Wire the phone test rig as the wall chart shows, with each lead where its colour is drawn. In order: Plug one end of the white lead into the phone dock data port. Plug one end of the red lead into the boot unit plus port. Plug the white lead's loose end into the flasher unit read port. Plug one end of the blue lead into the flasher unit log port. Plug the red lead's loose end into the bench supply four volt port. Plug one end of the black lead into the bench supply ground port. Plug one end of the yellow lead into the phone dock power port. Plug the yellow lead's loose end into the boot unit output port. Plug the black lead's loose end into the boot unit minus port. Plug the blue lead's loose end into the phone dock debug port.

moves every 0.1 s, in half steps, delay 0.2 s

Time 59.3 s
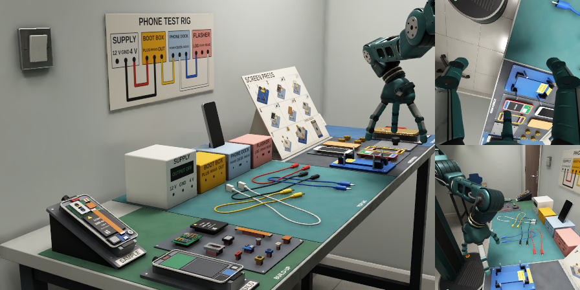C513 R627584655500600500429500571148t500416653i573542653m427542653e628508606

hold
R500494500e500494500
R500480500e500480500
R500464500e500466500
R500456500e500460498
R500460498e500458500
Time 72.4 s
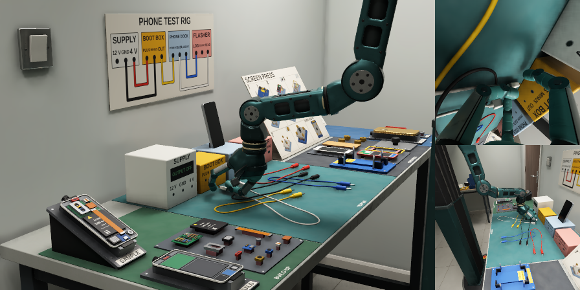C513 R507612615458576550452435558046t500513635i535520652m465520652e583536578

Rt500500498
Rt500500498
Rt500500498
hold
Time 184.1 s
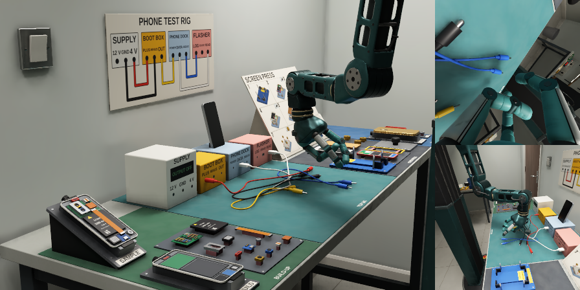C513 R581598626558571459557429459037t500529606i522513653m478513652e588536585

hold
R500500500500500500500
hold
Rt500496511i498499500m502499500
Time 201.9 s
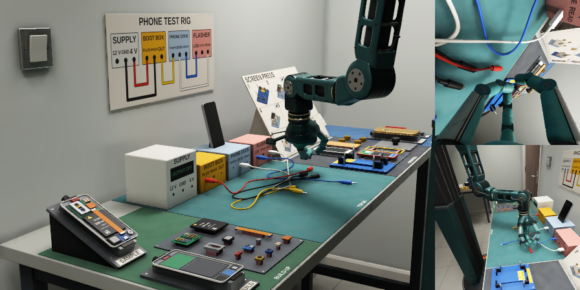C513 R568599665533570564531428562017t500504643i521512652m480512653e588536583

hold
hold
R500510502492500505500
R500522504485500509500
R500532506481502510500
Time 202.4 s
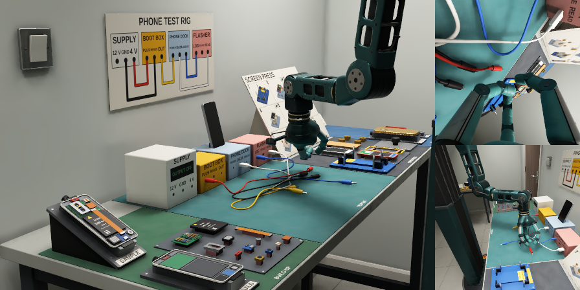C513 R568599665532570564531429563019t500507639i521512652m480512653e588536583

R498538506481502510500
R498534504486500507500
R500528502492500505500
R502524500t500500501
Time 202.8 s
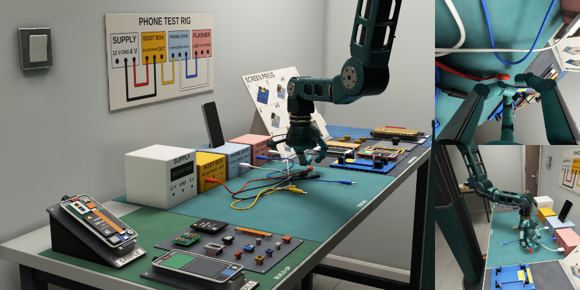C513 R568607665528580553537440571019t500507639i521512652m480512653e586535588

R502520500
R500512500t500499501
Rt500498502
Rt500497501
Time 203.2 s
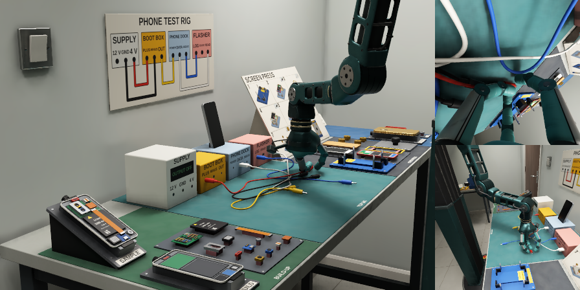C513 R568611666526581552537442572020t500508639i521512652m480512653e585535591

Rt500496500
Rt500494499
Rt500491501
Rt500490501
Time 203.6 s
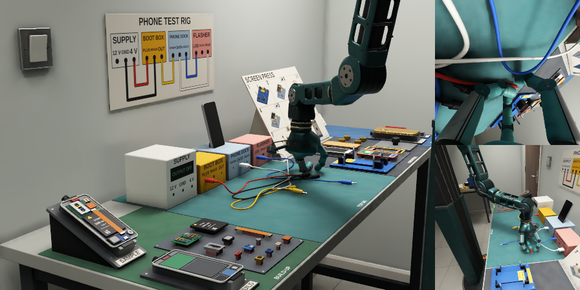C513 R568611665526581552537442572020t500508636i521512652m480512653e585535591

Rt500493500
Rt500498497
Rt500504494
Rt500508492
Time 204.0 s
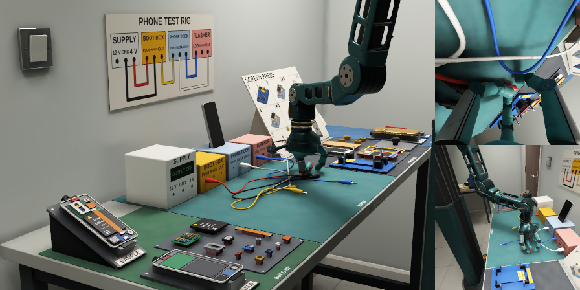C513 R568611666526581552537442572017t500503632i521512652m480512653e585535591

Rt500511492
Rt500505502
Rt500499509
Rt500495511
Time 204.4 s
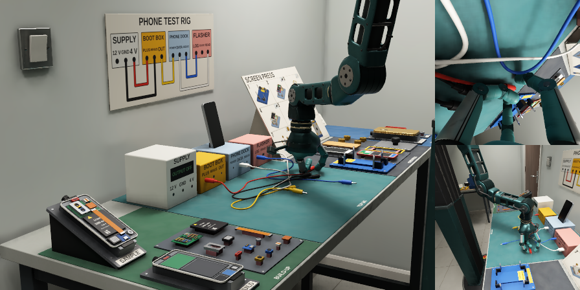C513 R568611666527581552537442572024t500513623i521512652m480512653e585535591

Rt500495509
Rt500497506i495497500
Rt500498504i486492498m505497500
Rt500497503m514492498
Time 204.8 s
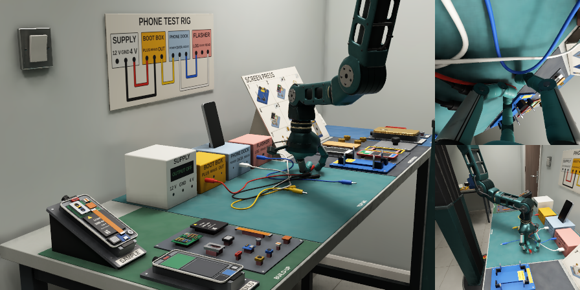C513 R568611666527581552537442572021t500509635i520512652m480512652e585535591

Rt500497501i486492498m514492497
Rt500498499i485491495m515491495
Rt500499496i483490492m516491493
Rt500501497i484490492m516491492
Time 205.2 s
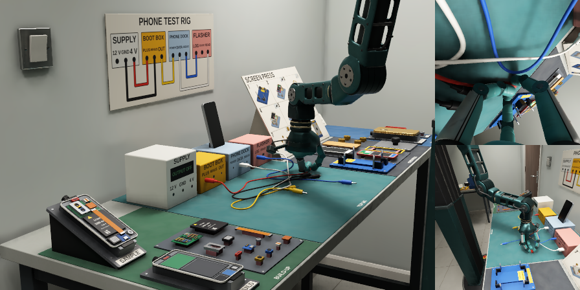C513 R568611666526581552537441572007t500507638i513508654m489506652e585535591

Rt500501500
hold
Rt500500502
Rt500500502
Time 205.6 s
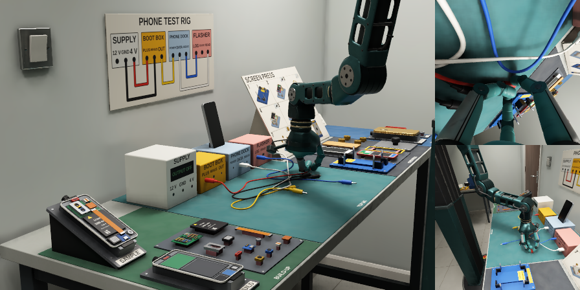C513 R568611666526581553537441572006t500508635i513507654m490506653e585535591

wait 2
Rt500513487
Rt500521479m516492492
Rt500517480m515492492
Rt500509485i484490492m515492492
Rt500503490m515492492
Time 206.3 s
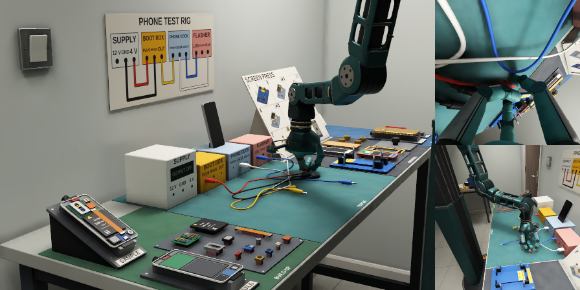C513 R568611666526581553537441572014t500520625i513507655m490506653e586535591

Rt500501493m515492492
Rm516492492
Ri484490491m516492491
hold
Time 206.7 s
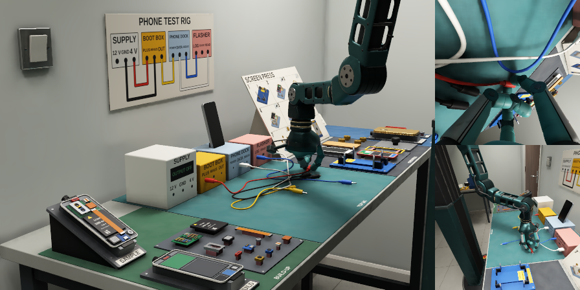C513 R568610666526581553537441572020t500529608i513507655m490506653e586535591

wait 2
R502488496
R501468492498498498500
R495446488500494500500
R490440475500488500500
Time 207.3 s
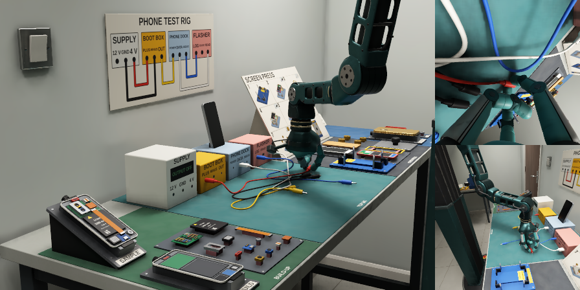C513 R568610665527581552537442572020t500529607i513507655m491505653e586535590

R480438451500478500500
R469444432500468500500
R458454421498460500500
R449466416496454500500
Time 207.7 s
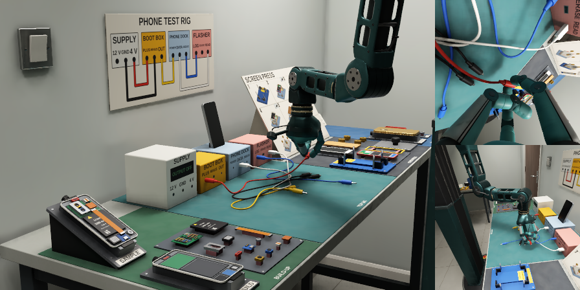C513 R566598660521581554530442576020t500529607i513507655m491505653e589536583

R443478414496452500500
R441486416496452500500
R438494419494452500500
R434498419494452498500
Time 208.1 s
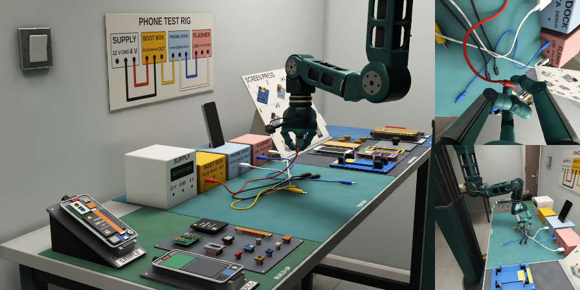C513 R555590642503582557505443582020t500529607i513507655m491505653e595536572

R432502421494452498500
R430504423494452498500
R426508427494454498500
R423512432494458498500
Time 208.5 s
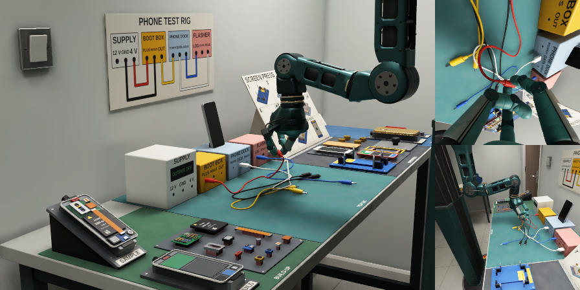C513 R541589625485584551475446581020t500529607i513507655m491505653e598536571

R419516436494460498500
R417516438494460496500
R415518440494462496500
R413522444494464496500
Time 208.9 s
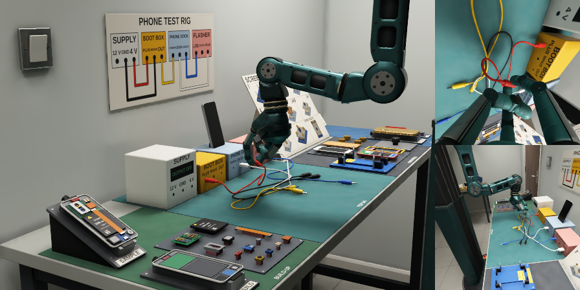C513 R524591609472586541450450570020t500529607i513507655m491505653e593537574

R414524448494466496500
R416526454496468496500
R430530471496476496500
R447536492498486498500
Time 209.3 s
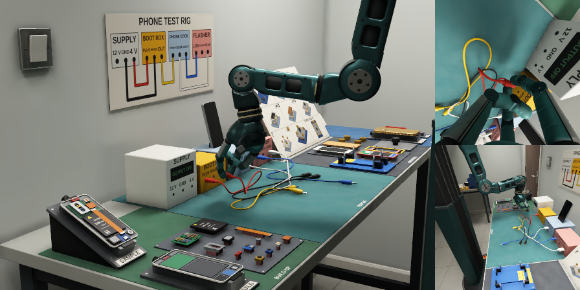C513 R505596597465589529431454556020t500529607i513507655m491505653e578535577

R464536507498494500500
R477532512
R489518509
hold
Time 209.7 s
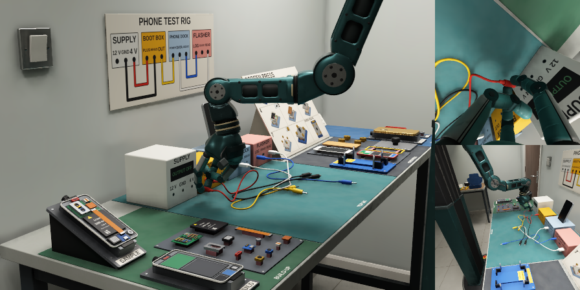C513 R493604594463590524424456548020t500529607i513507655m491505653e565532579

hold
hold
hold
hold
hold
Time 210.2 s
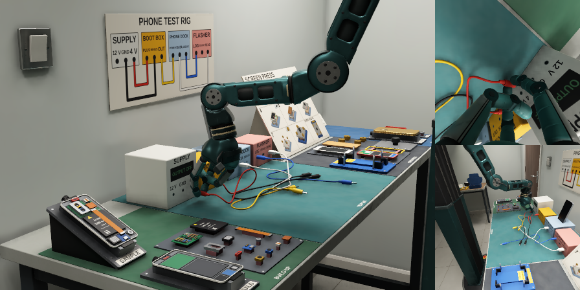C513 R492606595463590523424456548020t500529607i513507655m491505653e563531579

hold
hold
hold
hold
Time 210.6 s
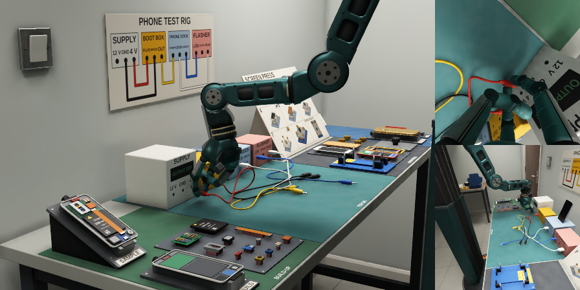C513 R492606595463590523424456548020t500529607i513507655m491505653e563531579

hold
hold
hold
hold
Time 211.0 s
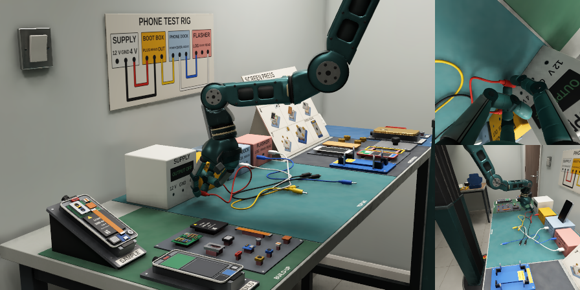C513 R492606595463590523424456548020t500529607i513507655m491505653e563531579

hold
hold
hold
hold
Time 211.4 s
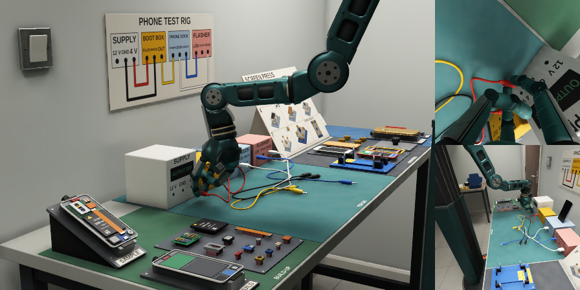C513 R492606595463590523424456548020t500529607i513507655m491505653e563531579

R501494508498496496500
R499488518498492494500
R498486520498492494500
R497490518498494496500
R495496512
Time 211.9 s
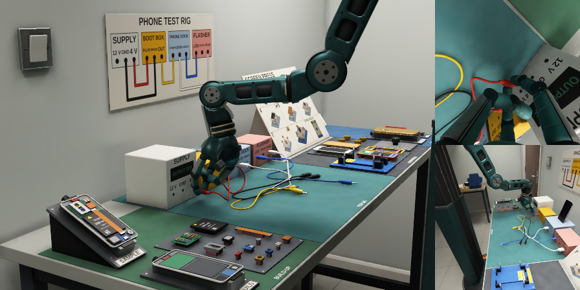C513 R492605596464591521422458546020t500529607i513507655m491505653e562530580

R491498509
R488498507
R488500507
R490500507
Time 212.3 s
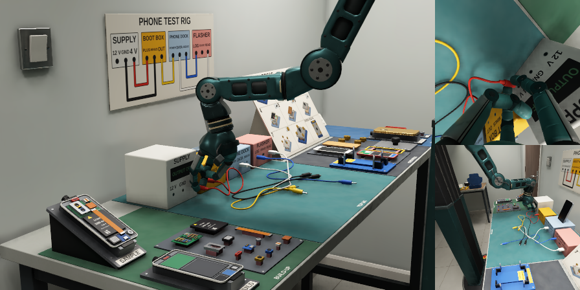C513 R491603599465592519420460545020t500529607i513507655m491505653e559529582

R488500507
hold
R490498505
hold
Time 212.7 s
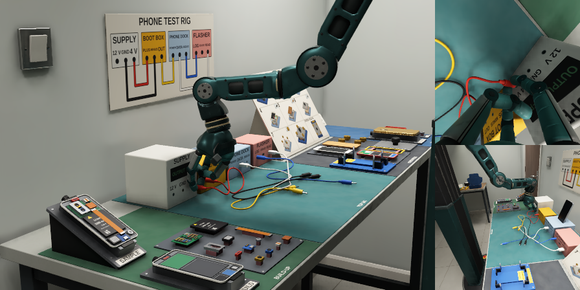C513 R489603600466592519420461545020t500529607i513507655m491505653e557528583

hold
R492500505
hold
R494500504505500510500
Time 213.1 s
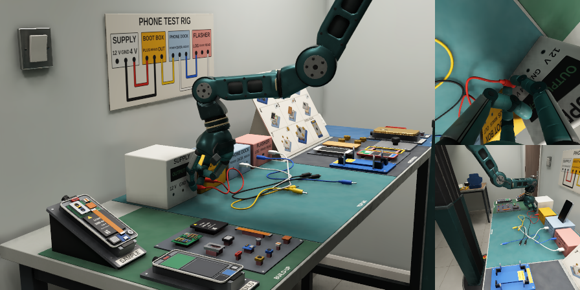C513 R489603600466592519420461545020t500529607i513508655m491505653e557528583

R494502502509500517500
R496502502512502521500
R494500504511502519500
R490498507
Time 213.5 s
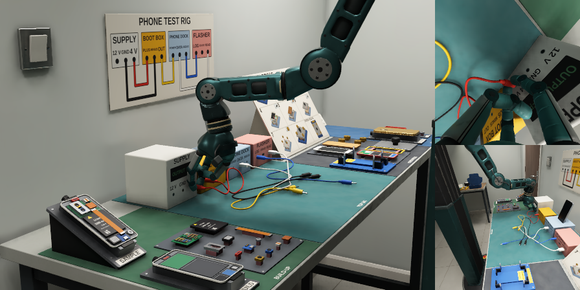C513 R489604600461589522422455543020t500529607i513508655m492505653e561530582

R487498509
R481498511
R481496513
hold
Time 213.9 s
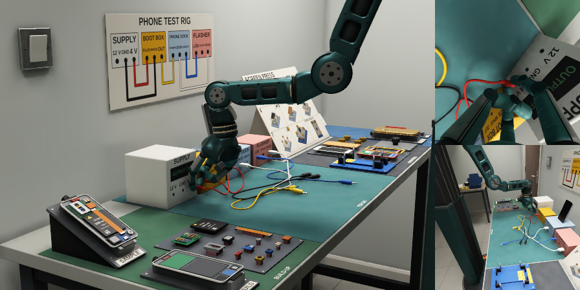C513 R489604600455585526425448541019t500529607i513508655m492505653e565532580

hold
R487496509
R490498507
R494498504
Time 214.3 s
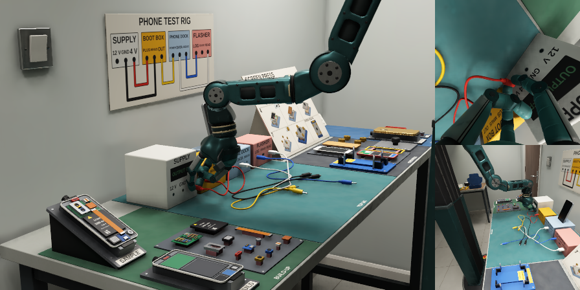C513 R488604600455585526425448541019t500529607i514508655m493504652e564531580

R496498502
hold
hold
R496498506500500502500
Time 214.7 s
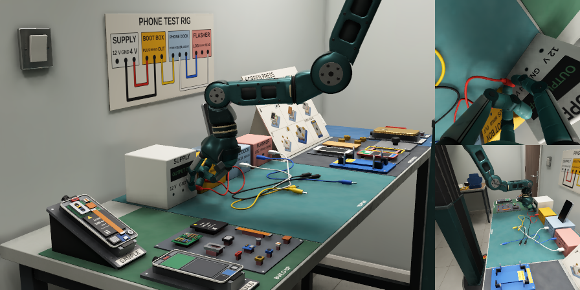C513 R489604600454585526426447541019t500529607i514508655m493504652e565532580

R499498508
hold
R497498508
R495496510
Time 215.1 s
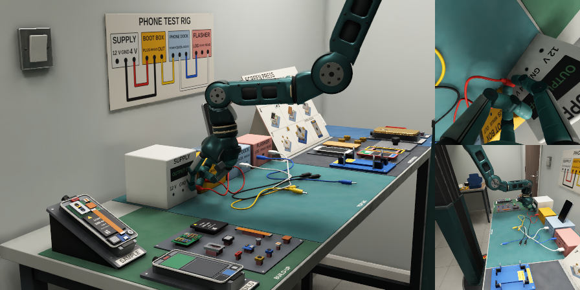C513 R489604600454585525426447541019t500529607i514508656m493504652e565532580

R491496513
R487496513
R485496515
R485496515
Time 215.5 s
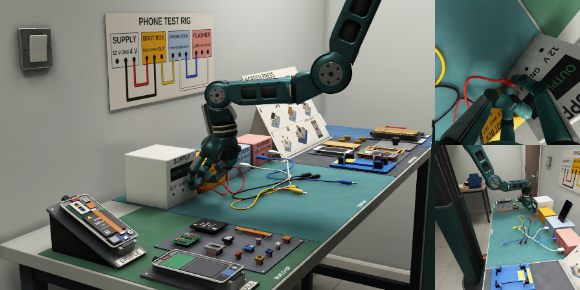C513 R489604601454585525425448541019t500529607i514508655m493504652e565532580

hold
hold
R487498511
R489498511
R493498509
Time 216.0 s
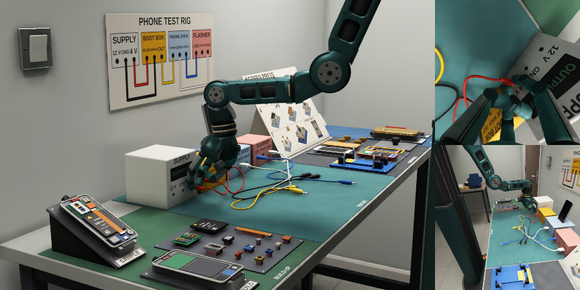C513 R488604601454585525425448541019t500529607i515509656m494503651e564531581

R496498506
R498500504
hold
R498498506
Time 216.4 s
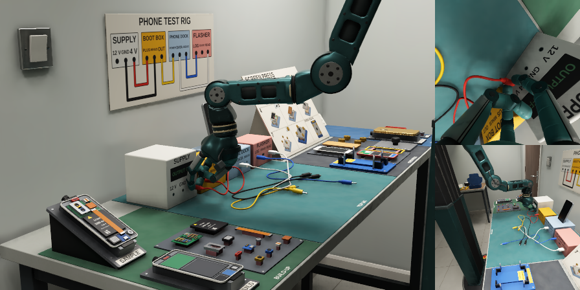C513 R489604601454585525426447541019t500529607i515509656m494503652e565532580

R498498506
hold
hold
Ri505503500m493504500
